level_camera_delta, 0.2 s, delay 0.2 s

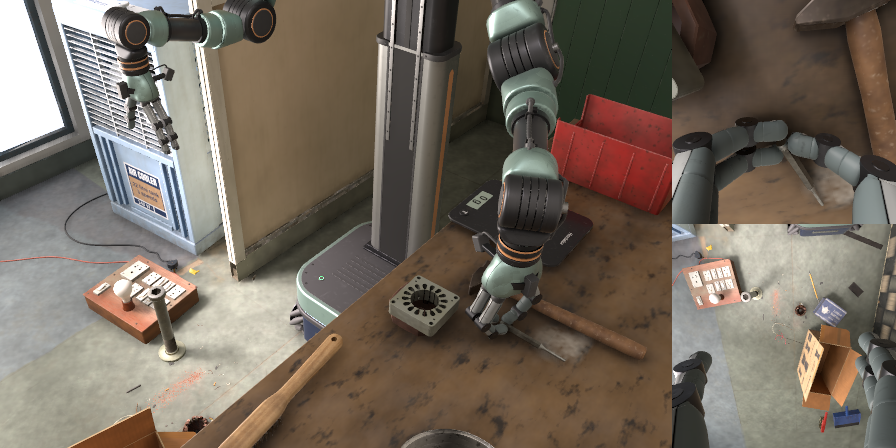R -411 667 1158, 0 100 0, 74 0 -67, 126, tips 0 -75 146, 12 74 147, -12 74 147. L 245 701 627, 0 100 1, 90 0 44, 1, tips 0 11 130, 12 -5 129, -12 -8 131. Camera 1562, -1 62 78, 100 1 0

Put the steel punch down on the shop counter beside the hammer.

R500500500500500500500 L499507500500500500499t500498499i500500500m500502499
